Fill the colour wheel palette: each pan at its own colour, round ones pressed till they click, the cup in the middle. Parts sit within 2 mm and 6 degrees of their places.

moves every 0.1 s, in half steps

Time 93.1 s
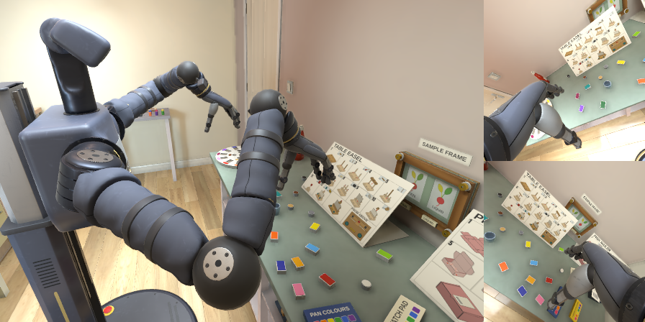C524 R532580398500600500592500538096t515488623i521606624m504606625r487607622l472604602e490573322 L478571488500600500408500462096t515512623i521394624m504394625r487393622l472396602e413542546

hold
B505500496
B518500488
B534499476
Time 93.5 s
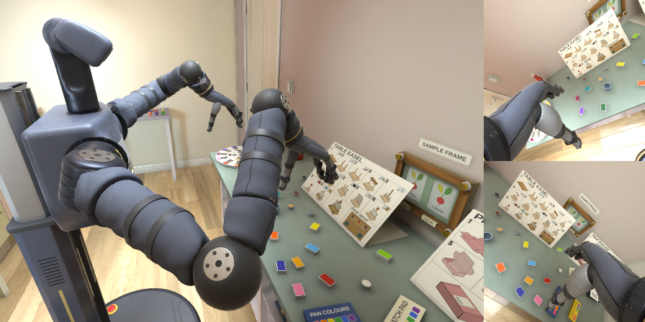C524 R535579396501600500593499536096t515488623i521606624m504606625r487607622l472604602e492573322 L483571488501600500407501464096t515512623i521394624m504394625r487393622l472396602e417542546

R510506501 B546499467
B552498464
B550498465
L497498497 B542499471
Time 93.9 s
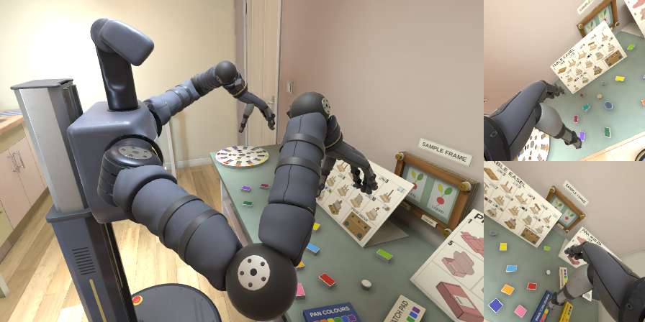C524 R554580387500600500597500526096t515488623i521606624m504606625r487607622l472604602e501573318 L513572484500600500403500474096t515512623i521394624m504394625r487393622l472396602e450542549

B527499482
B511500492
L491496501
hold
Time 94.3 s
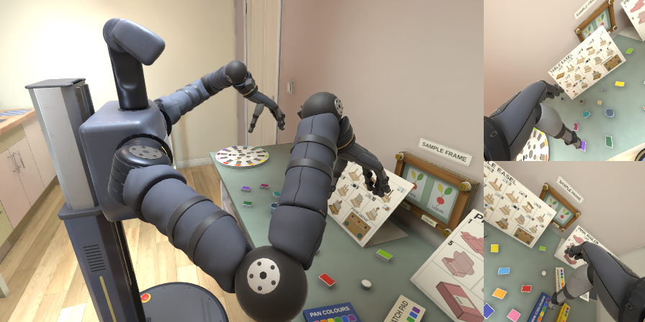C524 R557579385500600500597500524096t515488623i521606624m504606625r487607622l472604602e504573317 L518571483500600500403500476096t515512623i521394624m504394625r487393622l472396602e462542549

R497498501
hold
hold
hold
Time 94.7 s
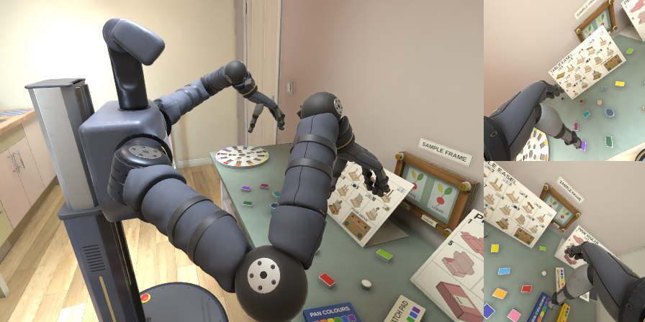C524 R557580386500600500597500524096t515488623i521606624m504606625r487607622l472604602e504573317 L518571483500600500403500476096t515512623i521394624m504394625r487393622l472396602e461542549

hold
hold
hold
hold
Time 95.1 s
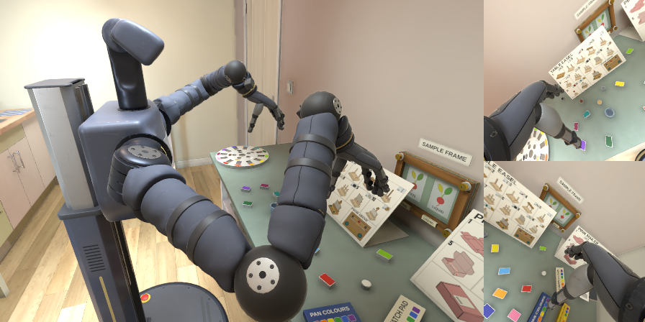C524 R557580386500600500597500524096t515488623i521606624m504606625r487607622l472604602e504573317 L518571483500600500403500476096t515512623i521394624m504394625r487393622l472396602e461542549

Li499500500m500508500r500502501
Li497500500m500530494r500525500l501510505
Li495500500m501552474r501555484l504540505
Lm502550454r502558458l507562483
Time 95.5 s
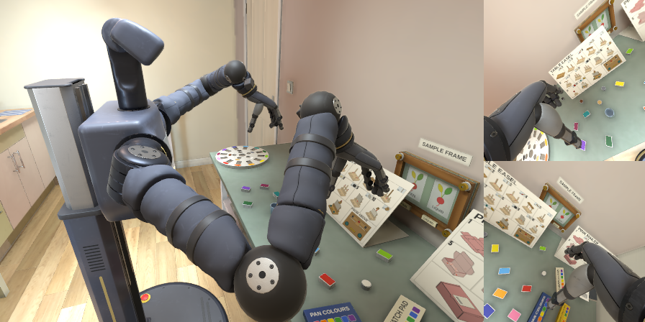C524 R557580386500600500597500524096t515488623i521606624m504606625r487607622l472604602e504573317 L518571483500600500403500476085t515512623i518395624m505429616r488424620l473412609e461542549

Li497500500m502528459r502535447l506550456
Lm501508477r501511464l503522457
Lm500501492r501501486l500501478
Lr500500496l500499494
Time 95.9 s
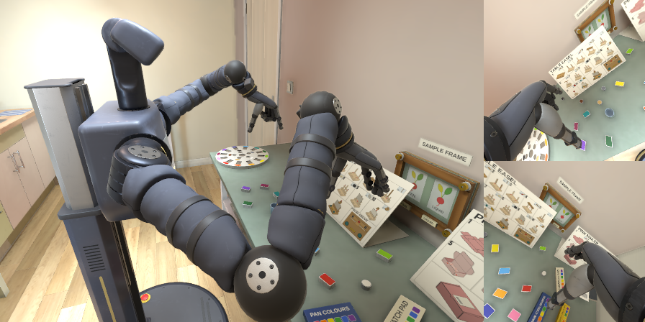C524 R557580386500600500597500524096t515488623i521606624m504606625r487607622l472604602e504573317 L518571483500600500403500476072t515512623i515395624m506456575r490460567l479461563e461542549

L501510498t500495501i500509501m500500499l500499496
L507548492500506500500t500488501i500516501r500500499
L516584484500512500500t500487501i500515501
L524582476500518500500t500487500i500513500
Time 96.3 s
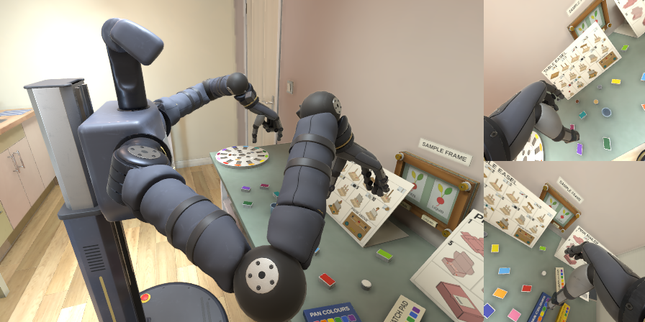C524 R557580386500600500597500524096t515488623i521606624m504606625r487607622l472604602e504573317 L520583481500600500402500482051t515499624i515412625m506456574r490460566l478461560e463547550

L531562470500520500500t500488500i500513500
L534550465500522500500t500487500i500511500
L535550463500522500500t500489500i500505500
L536550461499522497500t500497500i500504500e524520485
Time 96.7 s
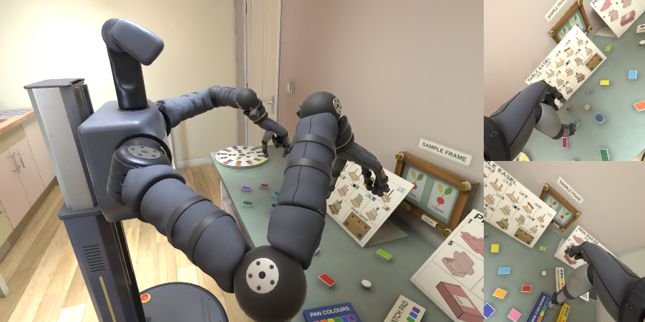C524 R557580386500600500597500524096t515488623i521606624m504606625r487607622l472604602e504573317 L527595473499600500400499498030t515485624i515423625m506456574r490460566l478461560e468554547

L537550464499522497500t500489499i501514498m500500498r500500498l501500498e525524483
L537550464500524500500t500501500i500501500m500501500r500500501l501500500e525526483
L536552461500524500500t501490499i501507499m500500499r500500499l500500499
L536550461498522499500t500502500i499493501m500500501r500500501l500500501
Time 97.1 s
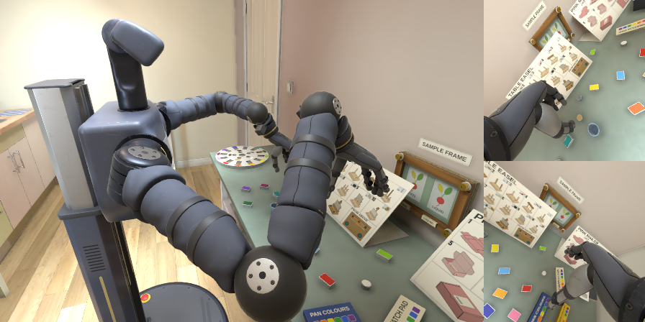C524 R557580386500600500597500524096t515488623i521606624m504606625r487607622l472604602e505574317 L535606465499600500401499516020t516479624i516431625m506457573r490460565l479461559e474559542

L535550463498522499500
L535550463501522498500
L535550463501522498500
L537550464498522499500
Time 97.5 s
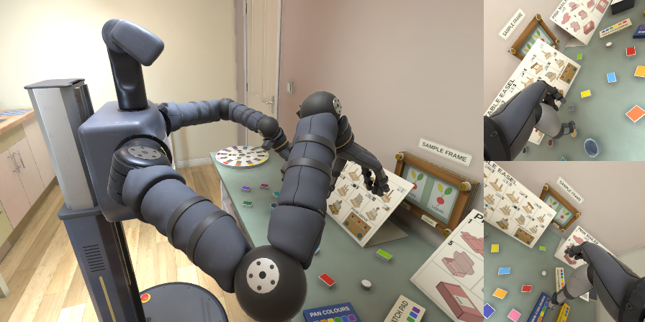C524 R557579386500600500597500524096t515488623i521606624m504606625r487607622l472604602e505574317 L543617457500600500405499532027t515482624i515424626m506457574r490460566l479461560e480566536

L537550464498522499500
L537550464501522498500
L535550463501522498500e524520464
L536548461498522499500
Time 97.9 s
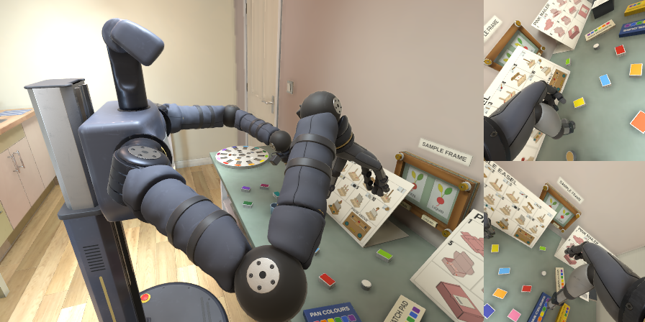C524 R557579386500600500597500524096t515488623i521606624m504606625r487607622l472604602e505573317 L551627448500600500412500547027t515482624i515424626m506457574r490460566l479461560e485571529

L535546463498522499500
L529544469500522500500
L522538478501520498500
L516528484499514497500
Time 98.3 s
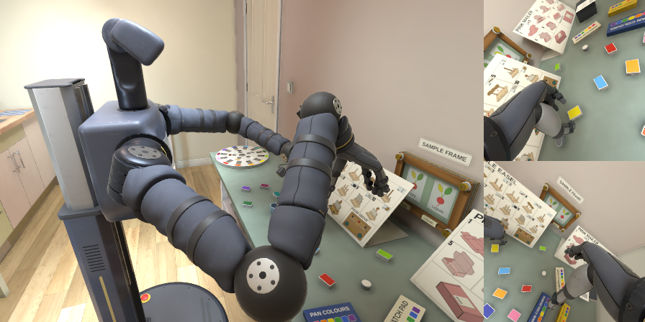C524 R557580386500600500597500524096t515488623i521606624m504606625r487607622l472604602e504573317 L556636442500600500420500560027t515482624i515424626m506457574r490460566l479461560e489576521

L509520492498508499500
L507514498
L506510500
hold
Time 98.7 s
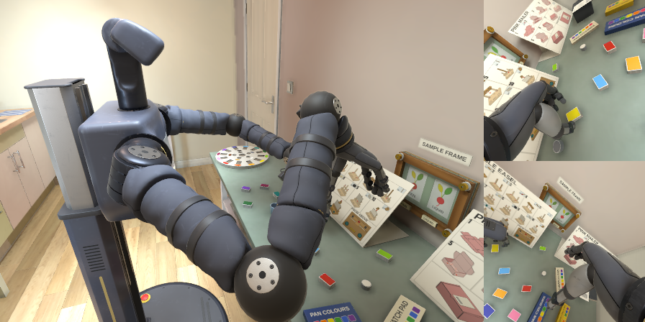C524 R557580386500600500597500524096t515488623i521606624m504606625r487607622l472604602e504573317 L558639442500600500422500562027t515482624i515424626m506457574r490460566l479461560e489578519

L500502500
hold
hold
L501514503500498500500
L505530504500496500500
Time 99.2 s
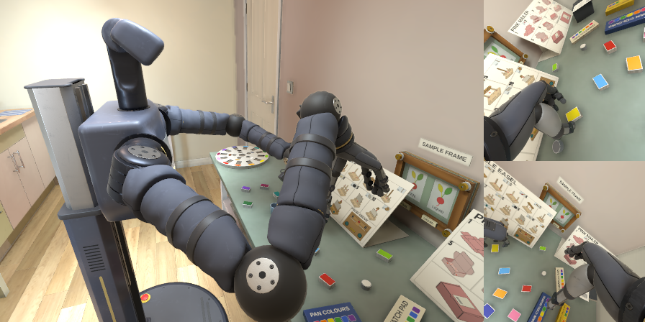C524 R557579386500600500597500524096t515488623i521606624m504606625r487607622l472604602e504573317 L558640442500600500421500562027t515482624i515424626m506457574r490460566l479461560e489579519

L503534503
L502528501501498498500
L500522500e501504496
L498516499
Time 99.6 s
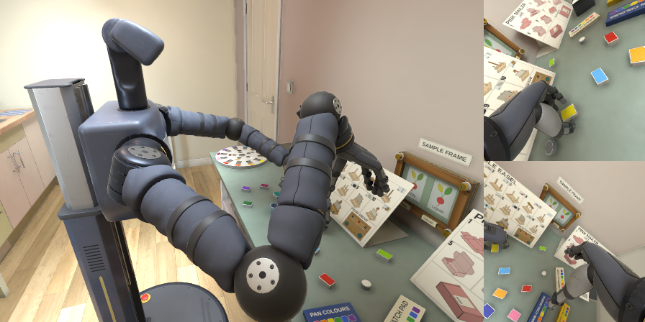C524 R557580386500600500597500524096t515488623i521606624m504606625r487607622l472604602e504573317 L558647442500600500420500560027t515482624i515424626m506457574r490460566l479461560e489582517

L500508500500500500500
L499506502
hold
hold
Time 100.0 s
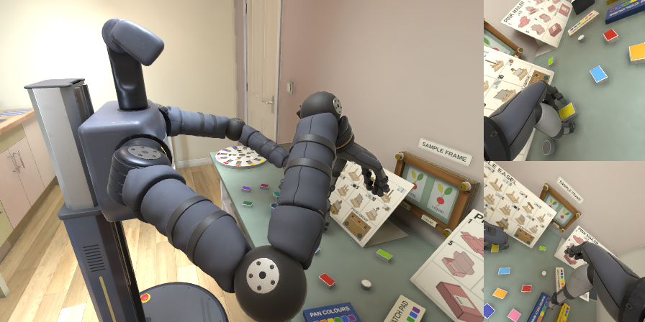C524 R557580386500600500597500524096t515488623i521606624m504606625r487607622l472604602e504573317 L558648442500600500420500560027t515482624i515424626m506457574r490460566l479461560e489582517

L500500500
hold
hold
L500502500
L500506500
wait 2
L498496499t500496500i500505500
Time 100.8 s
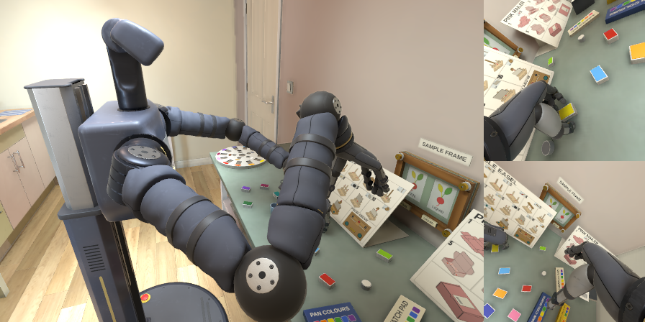C524 R557579386500600500597500524096t515488623i521606624m504606625r487607622l472604602e504573317 L559649442500600500420500560027t515482624i515424625m506457574r490460566l479461560e489583517

L498490499t500495500
Lt500495500i500506500
Lt500496500i500506500
Lt500497500i500506500
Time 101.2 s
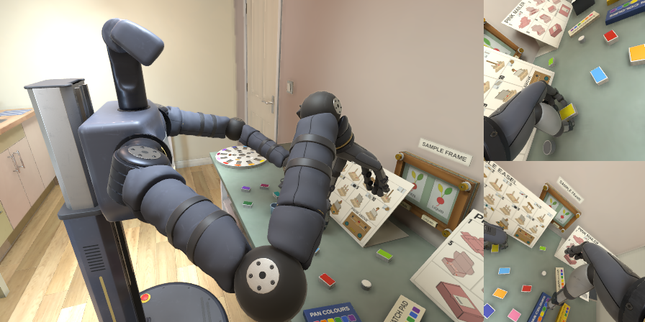C524 R557580386500600500597500524096t515488623i521606624m504606625r487607622l472604602e504574317 L558648442500600500420500560019t515477624i515430626m506457574r490460566l479461560e489582517

Lt500497501i500506500
Lt499497500i500506500
Lt500496500i501506500
Lt500499500i500502500
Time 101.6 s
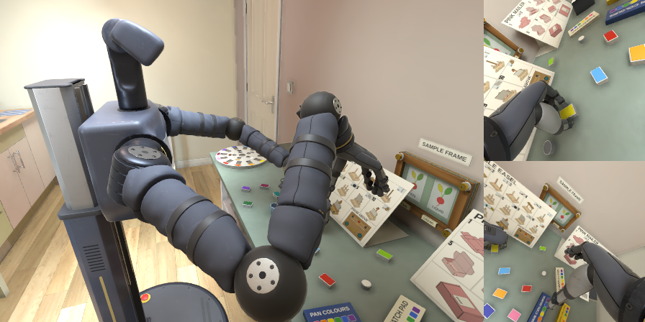C524 R557580386500600500597500524096t515488623i521606624m504606625r487607622l472604602e504574317 L558648442500600500420500560013t515474625i515436626m506457574r490460566l479461560e489582517

Lt501493499i501506498r500500499l500500499
Lt501488497i501511496m500500497r500500497l500500497
L499496502t501484496i502515495l501500497
L499482504500496500500m500500497r500500497
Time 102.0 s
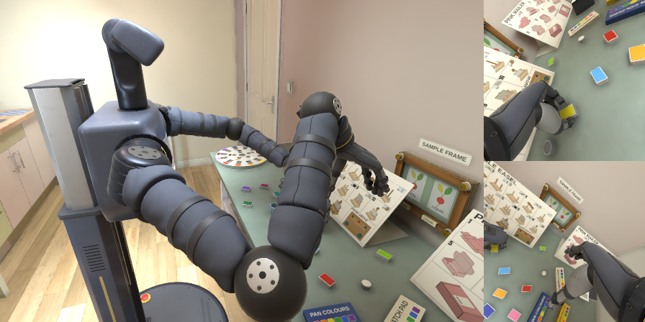C524 R557580386500600500597500524096t515488623i521606624m504606625r487607622l472604602e504574317 L558648442500600500420500560011t515473625i515438625m506456572r490460564l479461557e489582517

L497466510500492500500m500500497r500500497l501499497
L491458527500484500500t501484495m500500497
L485458548500476500500m500500497r500500497l500500498
L478464575500472500500t502485496m500500497r500499497l500500498
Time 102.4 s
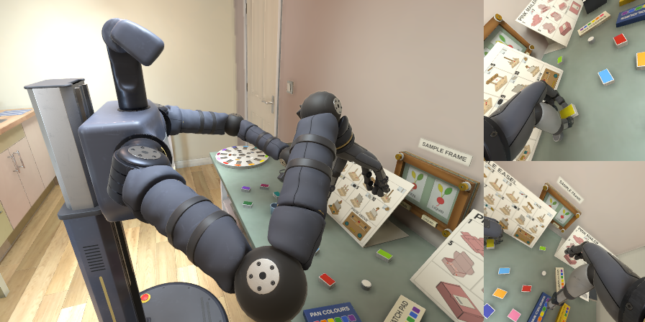C524 R557580385500600500597500524096t515488623i521606624m504606625r487607622l472604602e504574317 L557640448500600500414500551010t515472624i515438626m506456568r490460560l479460555e487578523

L472474592499472502500e457480568
L470484600499472502500i503515495m500500497r500499498l500499498e448482571
L470492600500474500500
L470498600502472501500
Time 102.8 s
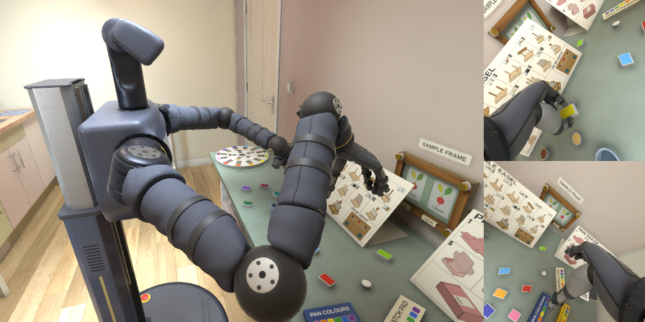C524 R557580386500600500597500524096t515488623i521606624m504606625r487607622l472604602e504573317 L551636468500600500405501532011t515473624i516438626m506456565r490459558l478459552e476576538

L469500601502472501500m500499498r499499499l500499499
L469500601500472500500
L470500600499472502500e438490547
L470500600499472502500r500499499e440486542
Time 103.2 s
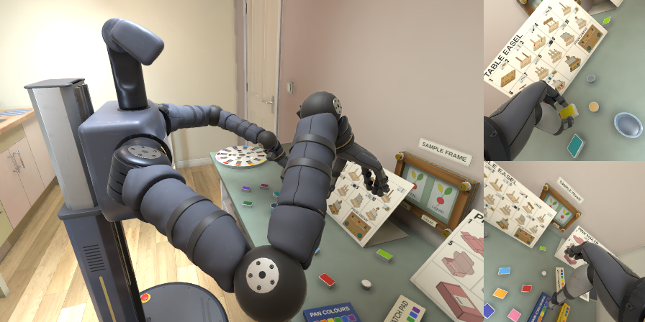C524 R557580386500600500597500524096t515488623i521606624m504606625r487607622l472604602e504573317 L545636490500600500401500511011t515473624i516438626m506455563r490458557l478458551e463575549

L470500600500472500500e437488539
L468500599502472501500
L470500600502474501500
L470500600500474500500
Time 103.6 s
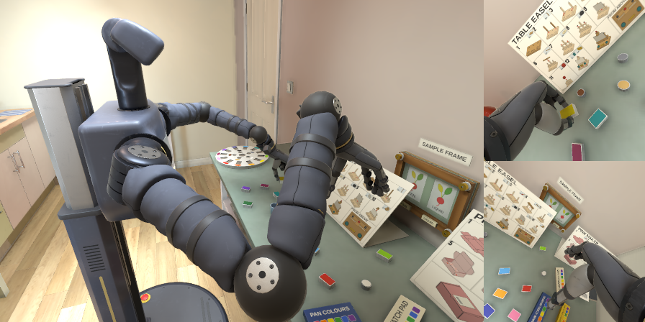C524 R557579386500600500597500524096t515488623i521606624m504606625r487607622l472604602e504573317 L539635509500600500400500493011t515473624i516438626m506455563r490458556l478458551e450573557

L469500601500472500500
L470498600500472500500
L472500600500472500500e453484514
L472500600500472500500
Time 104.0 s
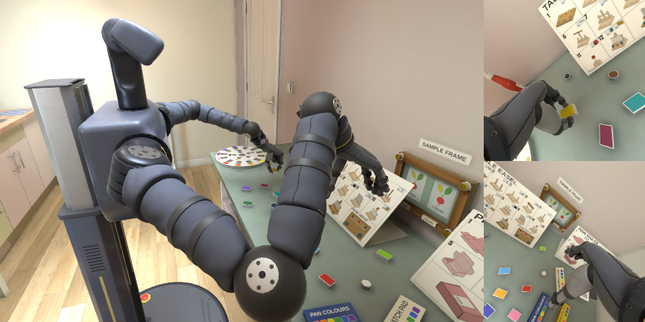C524 R557580386500600500597500524096t515488623i521606624m504606625r487607622l472604602e504573317 L532636533500600500405500470011t515473624i516438626m506455563r490458556l478458551e437571562

L470498600502472501500
L468500599502472501500
L470500600500472500500
L469500601500472500500
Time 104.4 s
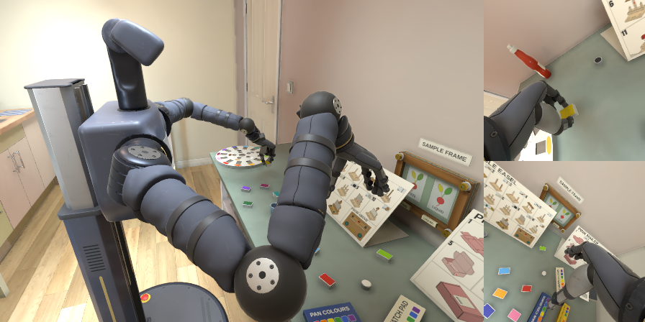C524 R557579386500600500597500524096t515488623i521606624m504606625r487607622l472604602e504574317 L526636555500600500413500451011t515473624i516438626m506455563r490458556l478458551e428569563

L469500601500472500500
L470502600500472500500
L471508596500472500500
L475516584502472501500e496496501
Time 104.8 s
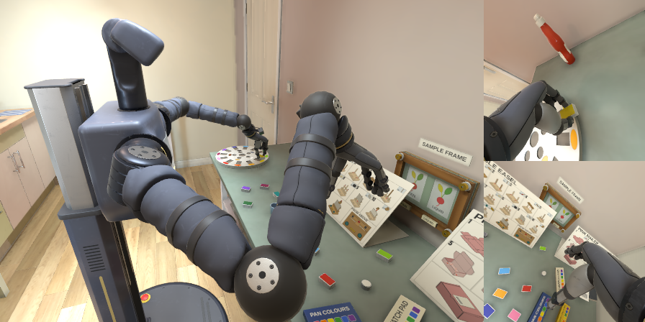C524 R557579386500600500597500524096t515488623i521606624m504606625r487607622l472604602e504574317 L520636577500600500425500434011t515473624i516438626m506455563r490458556l478458551e422568564

L480522567502474501500t503485496i501515495
L488520542502482501500
L493518523500490500500
L497510510500494500500
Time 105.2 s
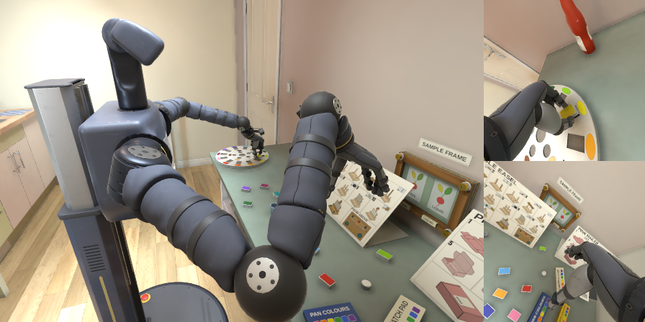C524 R557580386500600500597500524096t515488623i521606624m504606625r487607622l472604602e504573317 L517641587500600500435500424011t517473624i515438625m506455563r490458556l478458551e423569564

hold
hold
L501500498
hold
L500500500t500485496
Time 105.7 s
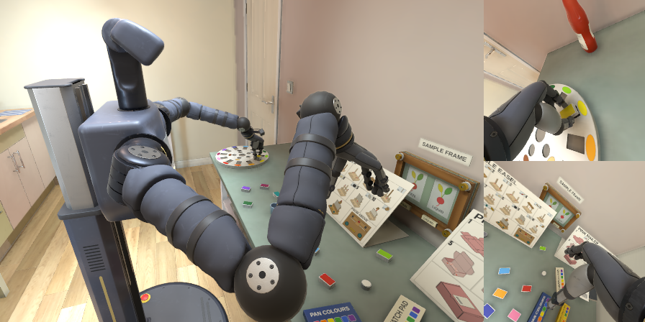C524 R557580386500600500597500524096t515488623i521606624m504606625r487607622l472604602e504573317 L517641587500600500436500423011t517473624i515438625m506455563r490458556l478458551e423569564

hold
hold
L500502500500508500500
L499506502500512500500
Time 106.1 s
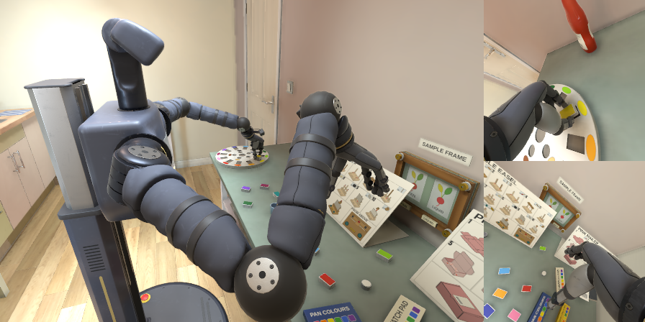C524 R557580386500600500597500524096t515488623i521606624m504606625r487607622l472604602e504573317 L517642587500600500434500425011t516473624i515438626m506455563r490458556l478458551e423569564

L497510501500508500500
L498514499
hold
L500504500
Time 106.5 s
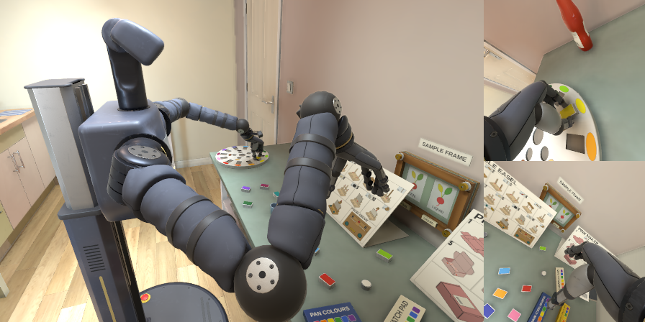C524 R557580386500600500597500524096t515488623i521606624m504606625r487607622l472604602e504573317 L516644588500600500432500427011t516473624i515438626m506455563r490458556l478458551e423569564

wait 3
Lt500492498i501508498
L500500500t500499500i500501500
Lt500502500i500499500
L500498500t500503500i500497500
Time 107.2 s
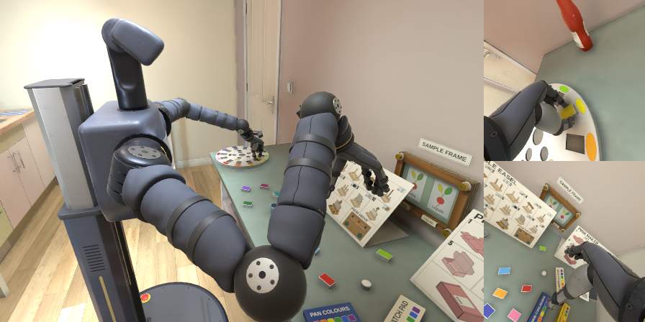C524 R557580386500600500597500524096t515488623i521606624m504606625r487607622l472604602e504573317 L516644588500600500432500427013t516474625i515437626m506455563r490458556l478458551e423569564

L501484496500502500500t500503500i500496500
L503468490500506500500t500507500i500491500m500500502r500501502l500501501
L509464471500510500500t500504500i500492500m500503504r500503503l500500503
L517472449500512500500t499502500m500502508r500501506l500501504
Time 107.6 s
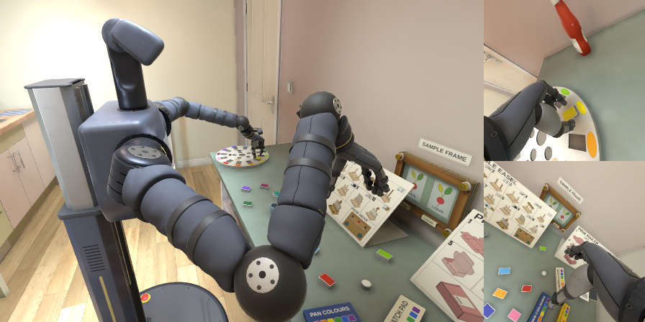C524 R557580386500600500597500524096t515488623i521606624m504606625r487607622l472604602e504573317 L517640586500600500430500429022t516479625i515430626m506455564r490458557l478459552e422568564

L528480425500514500500m500501507r500501504l501503504
L535488406500514500500m500499506l501502504
L537494398500514500500r500500502l501501504e537500497
L535500398500514500500r500500502
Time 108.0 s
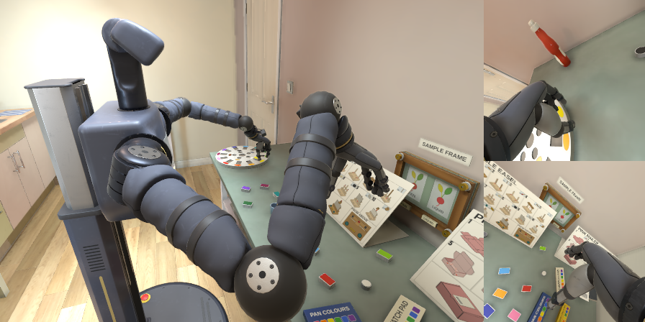C524 R557580386500600500597500524096t515488623i521606624m504606625r487607622l472604602e504573317 L523636569500600500423500436023t515480625i515426626m506457573r490460562l479461557e427569564

L537500398500516500500m500500501r500500502
L535502398499516502500r500500502
L535500398498514499500r500500502
L537500398498514499500
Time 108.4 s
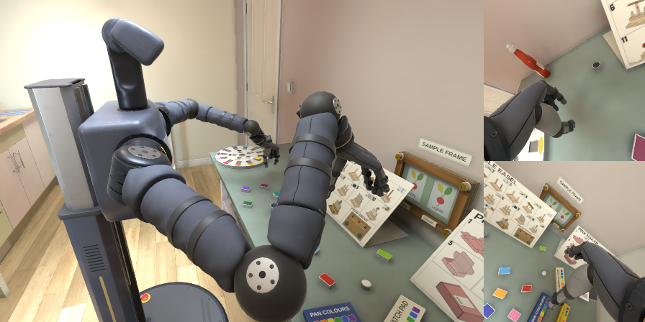C524 R557580386500600500597500524096t515488623i521606624m504606625r487607622l472604602e504573317 L531636544500600500416500446023t515480625i515426626m506457574r490460565l479461559e437571562

L538500397500516500500e563512480
L538500397500516500500e566508477
L535498398500514500500e567506473
L534500400500514500500
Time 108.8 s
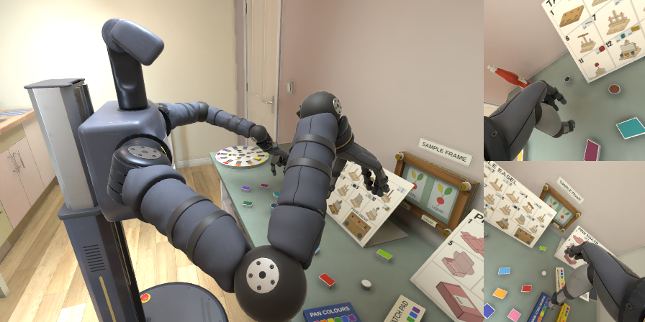C524 R557580386500600500597500524096t515488623i521606624m504606625r487607622l472604602e504573317 L538636525500600500411500455023t515480625i515426626m506457574r490460566l479461559e451573557

L537500398500514500500
L537500398500514500500
L537500398500516500500e570508453
L535500398500516500500e567508450
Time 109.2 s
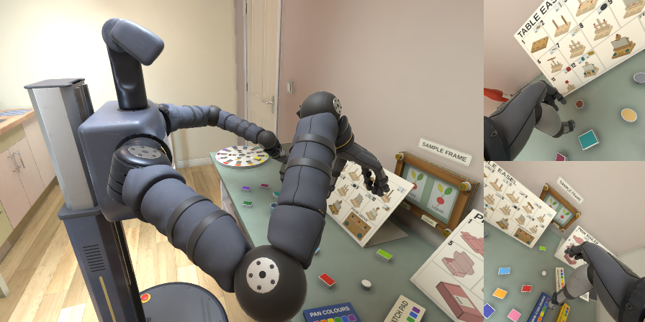C524 R557579386500600500597500524096t515488623i521606624m504606625r487607622l472604602e504573317 L547636500500600501406500466023t515480625i515426626m506457574r490460566l479461559e465576548

L535500398498514499500e563508447
L535500398498514499500e560508444
L537504398500514500500e561508436
L536510402500516500500e555510434
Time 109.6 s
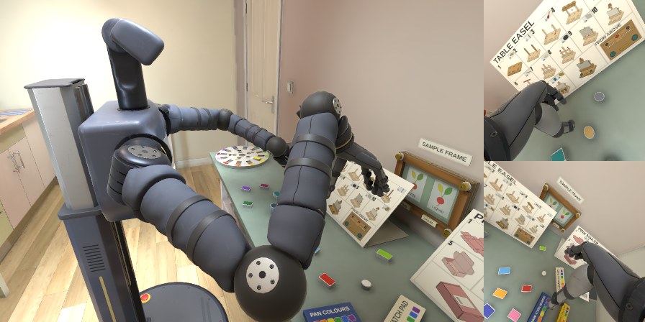C524 R557580386500600500597500524096t515488623i521606624m504606625r487607622l472604602e504573317 L553636481500600500403500475023t515480625i515426626m506457574r490460566l479461559e479578535

L530518415500514500500
L524522432501512498500
L514522456501510498500
L507520477498506499500
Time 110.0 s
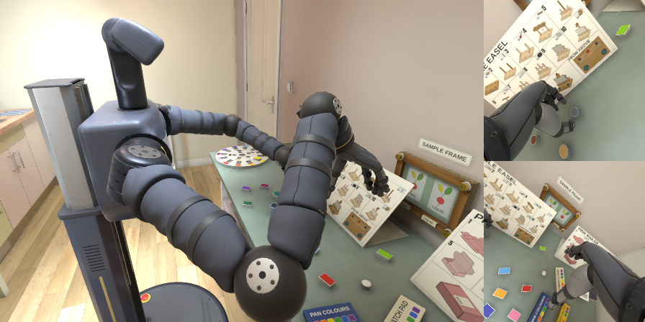C524 R557580385500600500597500524096t515488623i521606624m504606625r487607622l472604602e504573317 L559641463500600501401500486023t515480625i515426626m506457574r490460566l479461559e486581524

L504516493
L504512501
hold
L501502503
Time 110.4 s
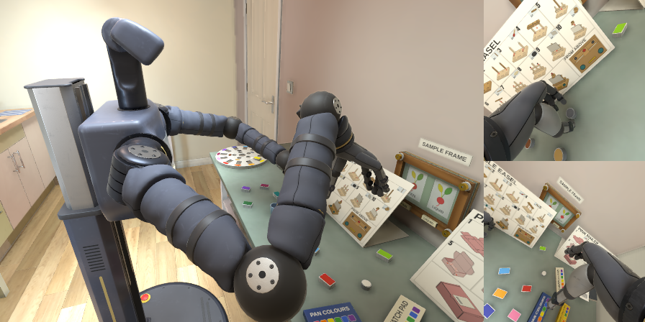C524 R557580386500600500597500524096t515488623i521606624m504606625r487607622l472604602e504573317 L560643462500600500401500487023t515480625i515426626m506457574r490460566l479461559e486582523

hold
hold
L499514502t500495500i500506500
L499526502i500507500
